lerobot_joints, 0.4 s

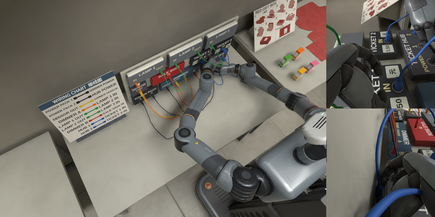R joints 28 37 -35 48 -31 36 13, 722 -268 8, 84 6 -55, 9 97 24, 4, tips 16 31 107, 25 60 108, 6 44 69, -13 41 61. L joints 68 28 -80 75 -3 -17 27, 717 -126 188, 83 -8 -55, -5 97 -22, 15, tips 18 -25 108, 26 -68 109, 6 -44 75, -13 -40 67. Torso joints 641. Base. Camera 156 520 1279, 36 -23 -90, -54 -84 0
{"right_j1.pos": 28.2, "right_j2.pos": 37.4, "right_j3.pos": -35.1, "right_j4.pos": 48.2, "right_j5.pos": -31.0, "right_j6.pos": 36.1, "right_j7.pos": 13.2, "right_grip.pos": 5, "right_thumb_x.pos": 16.3, "right_thumb_y.pos": 30.9, "right_thumb_z.pos": 107.2, "right_index_x.pos": 25.1, "right_index_y.pos": 59.6, "right_index_z.pos": 108.3, "right_middle_x.pos": 5.6, "right_middle_y.pos": 44.0, "right_middle_z.pos": 69.1, "right_ring_x.pos": -13.3, "right_ring_y.pos": 41.1, "right_ring_z.pos": 61.1, "left_j1.pos": 68.2, "left_j2.pos": 28.3, "left_j3.pos": -80.2, "left_j4.pos": 75.0, "left_j5.pos": -3.5, "left_j6.pos": -17.2, "left_j7.pos": 27.0, "left_grip.pos": 15, "left_thumb_x.pos": 17.5, "left_thumb_y.pos": -24.6, "left_thumb_z.pos": 108.0, "left_index_x.pos": 25.9, "left_index_y.pos": -68.1, "left_index_z.pos": 109.0, "left_middle_x.pos": 5.6, "left_middle_y.pos": -43.8, "left_middle_z.pos": 74.8, "left_ring_x.pos": -13.1, "left_ring_y.pos": -40.0, "left_ring_z.pos": 66.6, "t1.pos": 641.2, "forward.pos": 0.0, "left.pos": 0.0, "turn_left.pos": 0.0}

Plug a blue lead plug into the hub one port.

{"right_j1.pos": 27.7, "right_j2.pos": 40.0, "right_j3.pos": -35.2, "right_j4.pos": 52.7, "right_j5.pos": -31.9, "right_j6.pos": 34.4, "right_j7.pos": 16.3, "right_grip.pos": 0, "right_thumb_x.pos": 20.8, "right_thumb_y.pos": 55.6, "right_thumb_z.pos": 93.9, "right_index_x.pos": 23.1, "right_index_y.pos": 37.4, "right_index_z.pos": 93.6, "right_middle_x.pos": 5.6, "right_middle_y.pos": 44.0, "right_middle_z.pos": 64.9, "right_ring_x.pos": -13.3, "right_ring_y.pos": 41.5, "right_ring_z.pos": 58.0, "left_j1.pos": 68.3, "left_j2.pos": 28.3, "left_j3.pos": -80.2, "left_j4.pos": 75.0, "left_j5.pos": -3.4, "left_j6.pos": -17.2, "left_j7.pos": 27.0, "left_grip.pos": 16, "left_thumb_x.pos": 17.6, "left_thumb_y.pos": -24.6, "left_thumb_z.pos": 108.0, "left_index_x.pos": 25.7, "left_index_y.pos": -68.3, "left_index_z.pos": 108.9, "left_middle_x.pos": 5.6, "left_middle_y.pos": -43.9, "left_middle_z.pos": 74.9, "left_ring_x.pos": -13.2, "left_ring_y.pos": -40.0, "left_ring_z.pos": 66.7, "t1.pos": 641.2, "forward.pos": 0.0, "left.pos": 0.0, "turn_left.pos": 0.0}
